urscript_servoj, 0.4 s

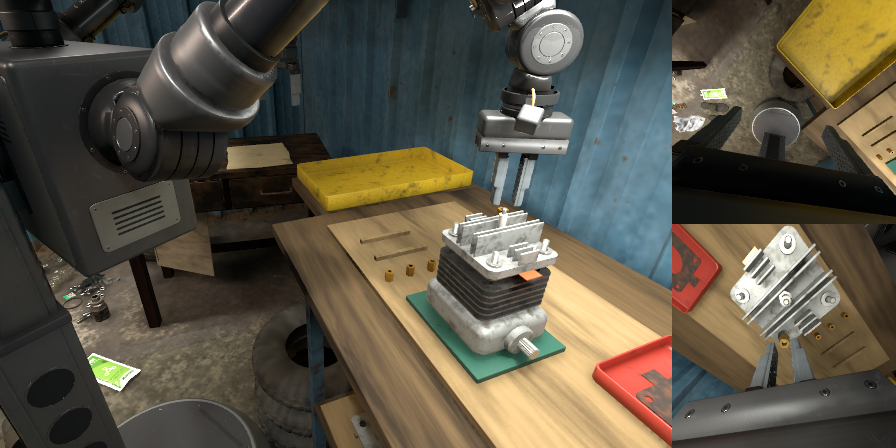R joints -14 135 -7 104 -53 36 -89, 402 -570 1053, 0 0 -100, -48 88 0, 19. L joints 127 0 -114 76 -77 42 163, 551 48 1102, 0 0 -100, 0 -100 0, 110. Torso joints 682. Camera -173 -690 1297, 70 53 -48, 61 -79 0
servoj([-0.2454, 2.3600, -0.1196, 1.8206, -0.9317, 0.6259, -1.5534]) # right
rq_move(211) # right
servoj([2.2193, -0.0006, -1.9879, 1.3234, -1.3475, 0.7276, 2.8384]) # left
rq_move(0) # left
set_torso([0.682])

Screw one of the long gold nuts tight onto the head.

servoj([-0.2471, 2.3939, -0.1641, 1.8259, -0.8673, 0.6407, -2.4327]) # right
servoj([2.2196, 0.0003, -1.9880, 1.3239, -1.3475, 0.7276, 2.8379]) # left
